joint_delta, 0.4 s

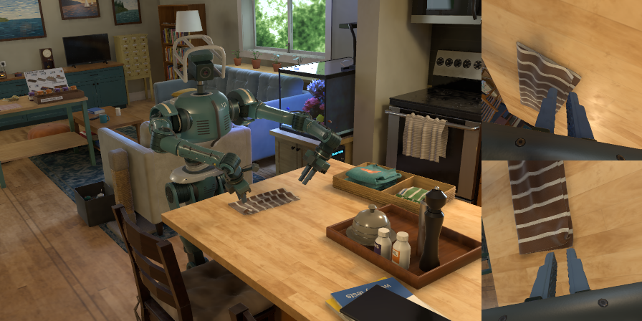R joints 95 31 -107 61 130 -83 119, 538 -159 85, -27 41 -87, 95 -2 -31, 15. L joints 78 28 -75 53 112 -94 -62, 552 152 77, -28 -51 -81, 95 -3 -31, 15. Torso joints 458. Base. Camera 1923 -1150 843, -77 55 -33, 60 80 -5

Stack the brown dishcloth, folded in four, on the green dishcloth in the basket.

R523517498539477515514500 L511521504540485512507500 B500500500
